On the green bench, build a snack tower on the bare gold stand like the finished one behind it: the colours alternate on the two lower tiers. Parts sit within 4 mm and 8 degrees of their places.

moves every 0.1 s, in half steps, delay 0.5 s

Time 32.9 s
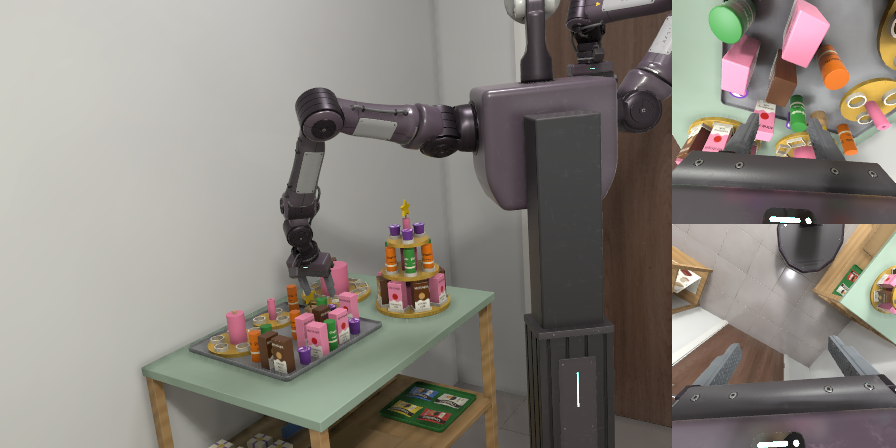C513 R673550729500600500400500499110e712482663 L476649685517591537410499544062e492523622

L498502462500506500500
L501500480
hold
hold
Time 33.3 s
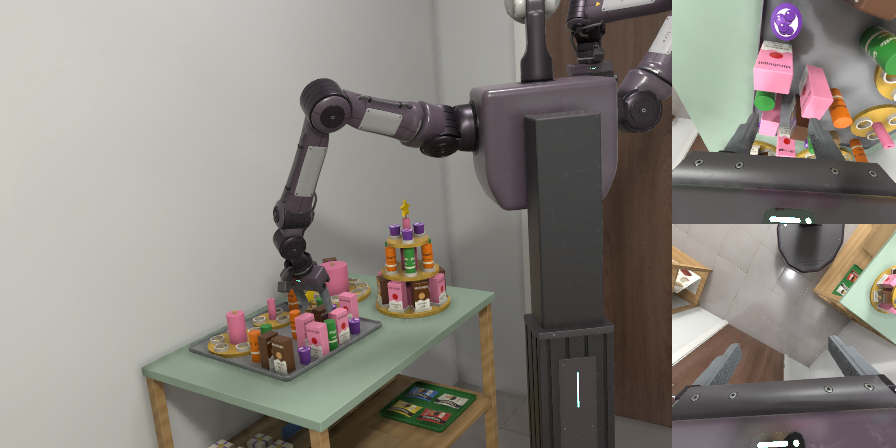C513 R673550729500600500400500499110e712482663 L475650665521591535415500553062e494520619

hold
hold
hold
L500498500
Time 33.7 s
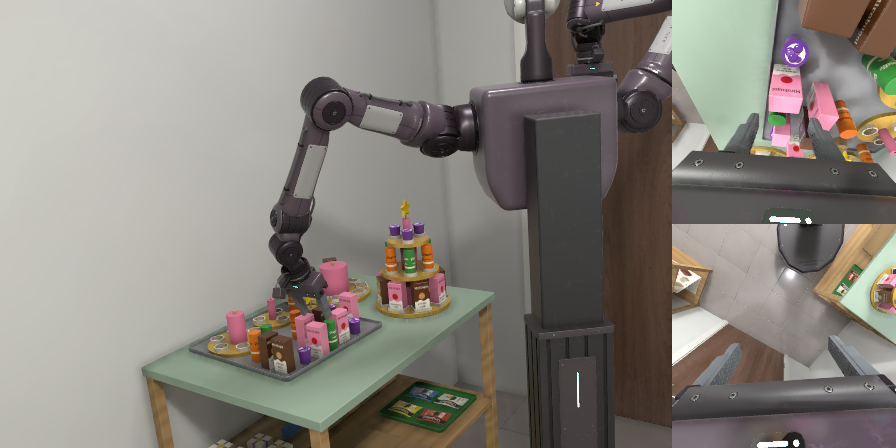C513 R672551729500600500400500499110e712482663 L475651658523591534418500557062e495519618

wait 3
L503500497494500505500
L502502496489500509500
L500502494482500513500
L498504494476500515500
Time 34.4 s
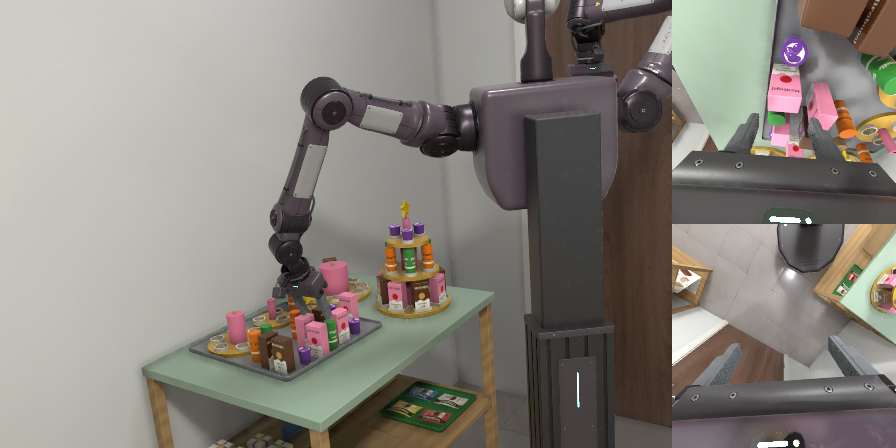C513 R672551729500600500400500499110e712482663 L475650658523591533418500557062e495519618

L500504494473498518500
L500504494473498518500
L499508493475500517500
L498518494476500515500
